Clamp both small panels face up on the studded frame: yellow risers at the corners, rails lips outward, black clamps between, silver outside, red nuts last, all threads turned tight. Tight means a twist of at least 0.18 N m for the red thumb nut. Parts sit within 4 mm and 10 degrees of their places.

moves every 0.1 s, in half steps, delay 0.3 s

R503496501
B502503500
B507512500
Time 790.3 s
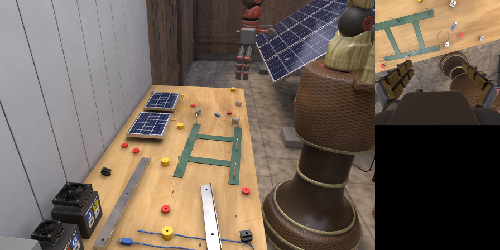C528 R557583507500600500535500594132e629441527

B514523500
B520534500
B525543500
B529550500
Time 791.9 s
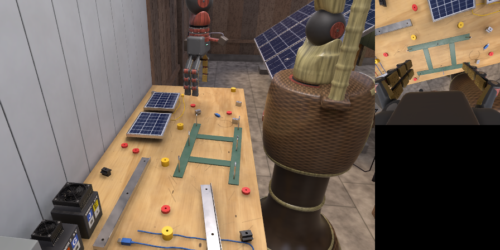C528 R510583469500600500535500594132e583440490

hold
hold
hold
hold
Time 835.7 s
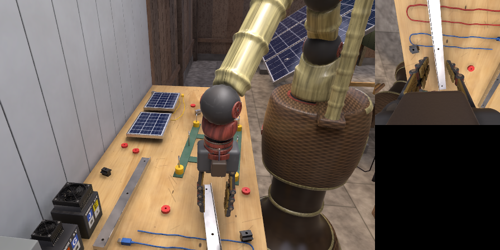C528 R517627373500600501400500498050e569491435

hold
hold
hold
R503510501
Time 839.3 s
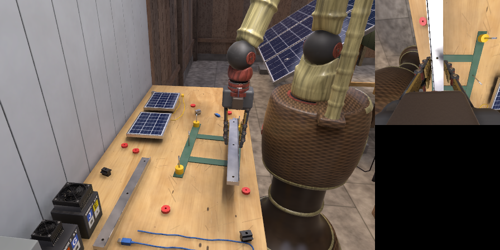C528 R541618448499600499401500516033e591461481

R520504553
R509502527
hold
hold
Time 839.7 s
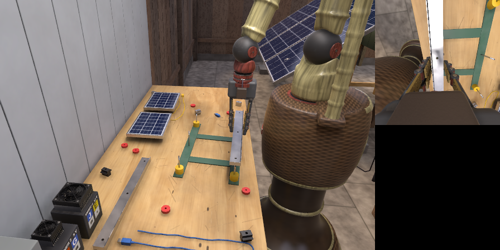C528 R547620467500600499402500519033e594459489

hold
R503502501
R503510501
R501514502
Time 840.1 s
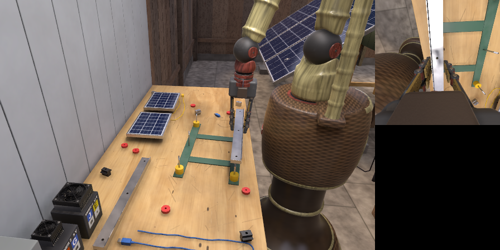C528 R547620469500600500402500519033e594460489

R501512502
R503508501
R503506501
R503502501
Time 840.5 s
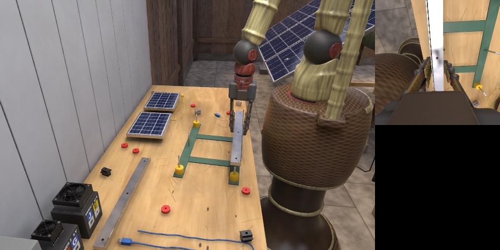C528 R547623469500600500402500519033e592461488

hold
hold
R503504501
R503510501
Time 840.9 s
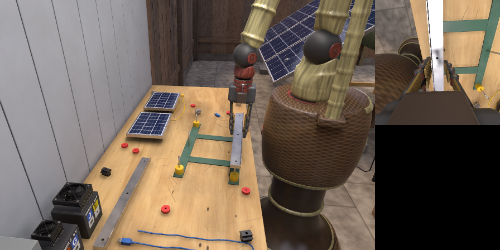C528 R547625469500600500402500519033e590462487

R501514502
R501512502
hold
R503498501
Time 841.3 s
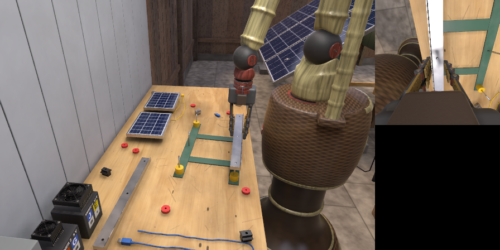C528 R547627469500600500402500519033e588463486

hold
hold
R503510501
R501524502
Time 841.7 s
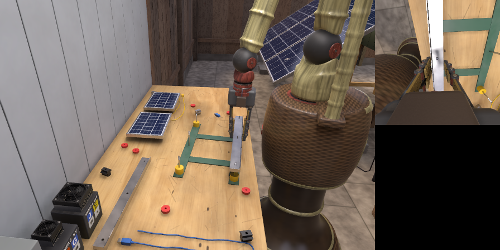C528 R547629469500600500402500519033e587464486

R501528502
R503522501
R505510501
R503500501
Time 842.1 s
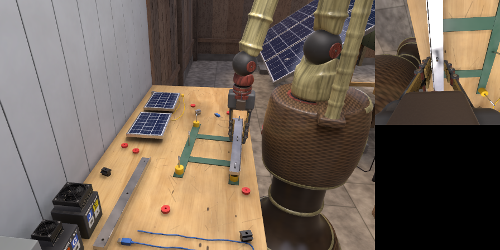C528 R547633469500600500402500519033e583467484

hold
hold
R501500502500502500514
hold
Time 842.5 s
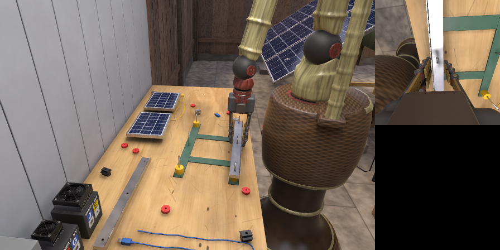C528 R548635469500600500402500519033e582468484

hold
R503500501
R503498501
hold
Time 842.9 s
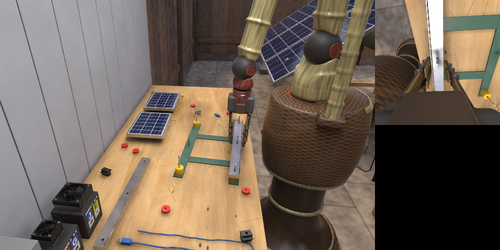C528 R547635469500600500402500520034e581468484

hold
hold
hold
hold
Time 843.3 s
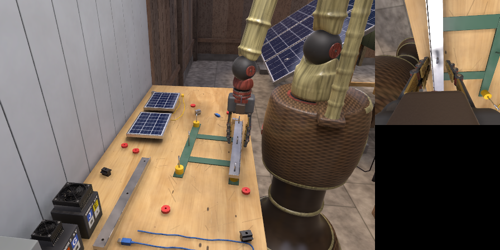C528 R548635469500600500402500520047e581468483

R501478502
R500458500501498502503
R490434492
R478426483
R445442461
R417472442
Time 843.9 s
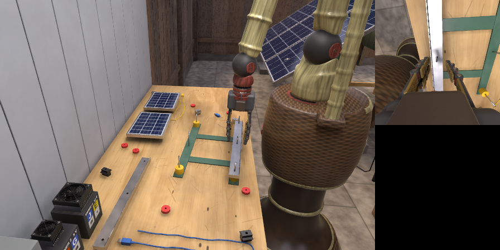C528 R547631469500600500402499520047e585465485

R401492430
R398498428499498498500
R399496430498498501500
R401494430
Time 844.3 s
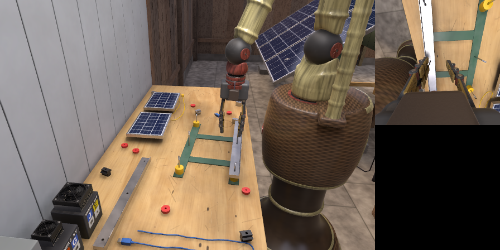C528 R537620461499600500402499519050e587462484

R400494429
R399496427
R398496428498498501500
R398496428
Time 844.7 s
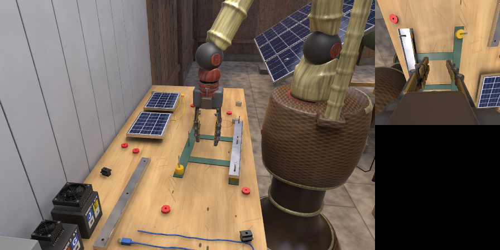C528 R511620444501600501402500518050e570471473

R400498429
R400502429
R400510429498498504500
R401518430
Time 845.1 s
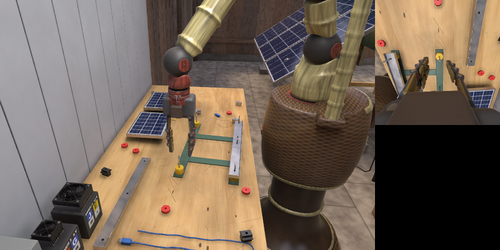C528 R489620428501600501402501518050e556483464

R406522434
R415520441
R436514454
R460508470
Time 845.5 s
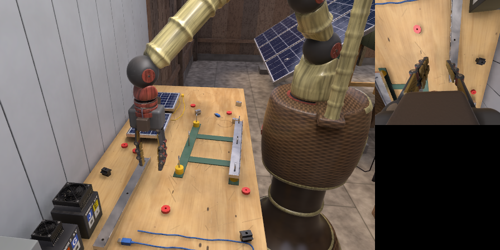C528 R467623412501600501401501517050e543500456

R483500487
hold
hold
hold
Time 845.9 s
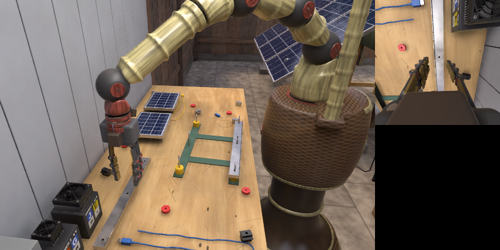C528 R455627404501600501401501517050e537511452

R501512502
R501528502500498500500
R501544502
R501550502
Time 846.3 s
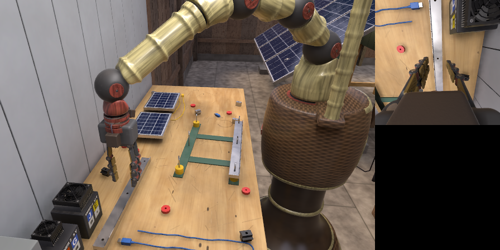C528 R454627403500600500401500517050e537512451

R504546502
R504532502501500502471
R503516501
R503506501
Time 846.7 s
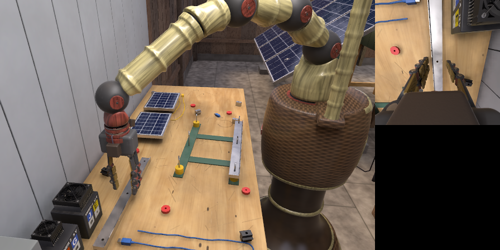C528 R454636403500600500401500516050e535517451

hold
hold
hold
hold
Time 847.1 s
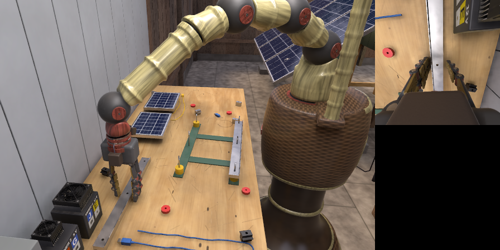C528 R454641403500600501401500516044e534520450

hold
hold
R503478501
R503456501
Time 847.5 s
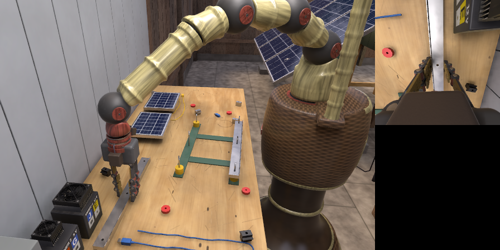C528 R454641404500600501401500516033e534520450

R503422501
R507400505
R515396517
R527414538
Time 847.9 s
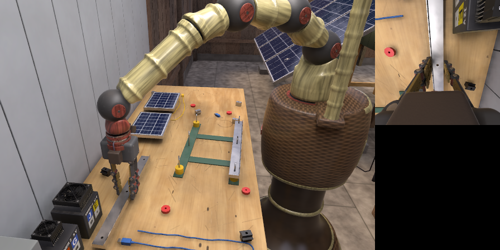C528 R454636403500600501401499516033e536515451

R544450567
R559478588499502498500
R565494596499512498500
R559496586502526499500
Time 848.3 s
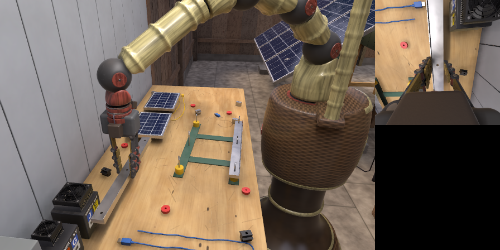C528 R457619407499600500401499516033e540503454

R547498568502540499500
R534498547502552499500
R525498534501558497500
R520496530501558497500
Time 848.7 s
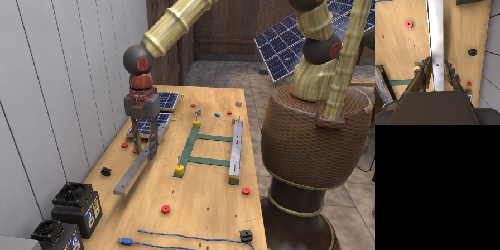C528 R470617428499600500404499529033e550487466

R521496527500558500500
R521496527500558500500
R521494527500556500500
R518494527500556500500
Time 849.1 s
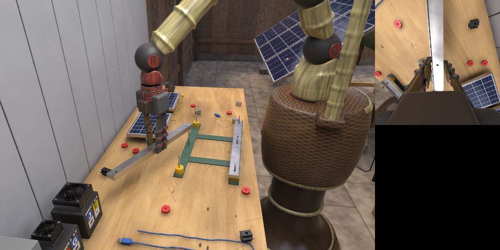C528 R475618435500600500425500566033e552484470

R518496527500558500500
R521498527502558499500
R520496526500558500500
R520496526500558500500
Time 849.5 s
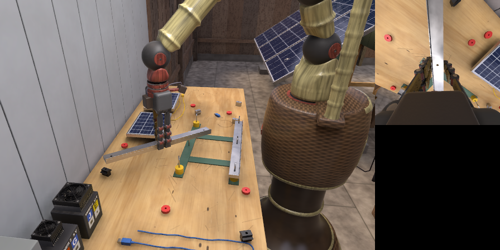C528 R478617440500600500454500589033e554482472

R521494527500558500500
R521496527500558500500
R520496526500558500500
R520496526500556500500
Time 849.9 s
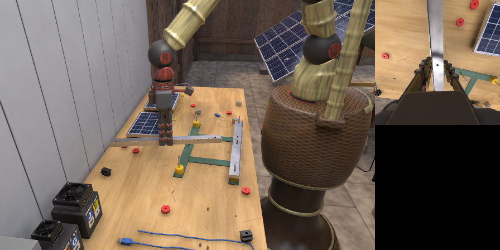C528 R482618446500600500502500600033e557479475

R518496527500556500500
R521496527500558500500
R518496527500558500500
R520496526500558500500
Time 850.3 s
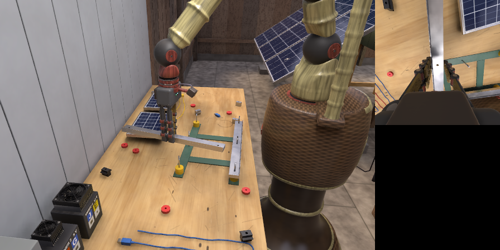C528 R486618451500600500544500590033e559477478

R521496527500558500500
R521496527500558500500
R521498527500558500500
R518496527500558500500
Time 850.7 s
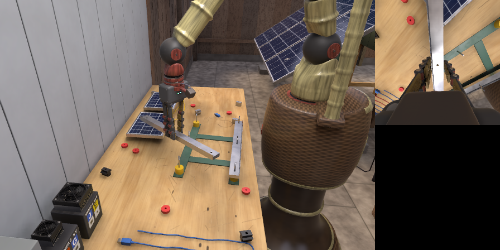C528 R490618457500600500578500563033e561474481

R520496526500558500500
R521498527500556500500
R524500533500554500500
R528504539500550500500
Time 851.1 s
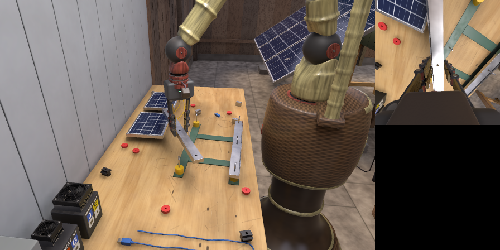C528 R493619463500600500597500523033e563473484

R529504541500534500500
R526502536500516500500
R517498520
R507498508
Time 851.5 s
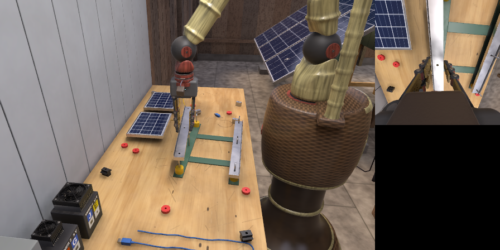C528 R498620469500600500599500488033e565472486

hold
hold
R503502501
R504508502500502500500
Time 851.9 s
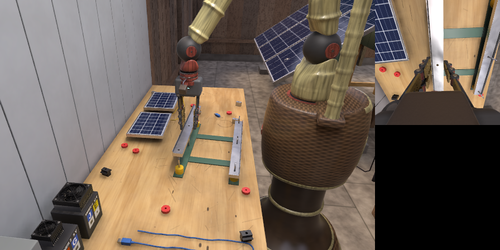C528 R501621474500600500598500481033e567471489

R504512502
R503510501
R503508501
R503506501501500502500
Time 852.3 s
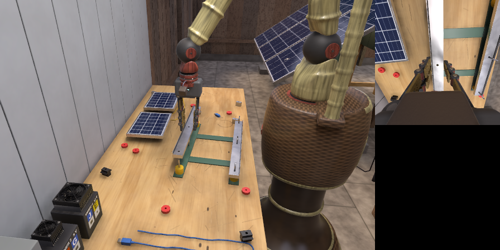C528 R501622474500600500598500481033e566471488

R503502501
hold
hold
R501502502
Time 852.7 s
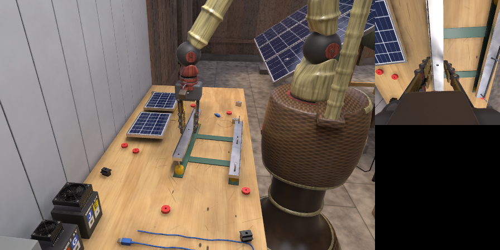C528 R501625474500600500598500481033e564473488

R500510500
R500514500
R501510502
R502506503
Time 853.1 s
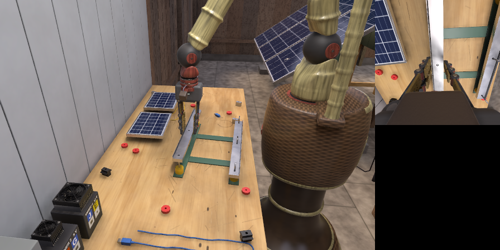C528 R501627474500600500598500481033e563474488

hold
hold
hold
R503510501
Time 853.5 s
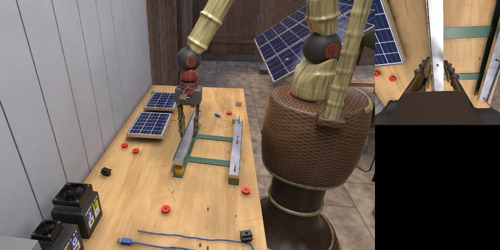C528 R501629474500600500598500481033e562475487

R503522501
R501528502
R500522500
R503510501
hold
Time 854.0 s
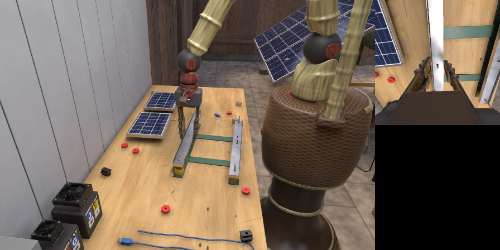C528 R501633474500600500598500481033e559478487

hold
R501498502500500500513
hold
hold
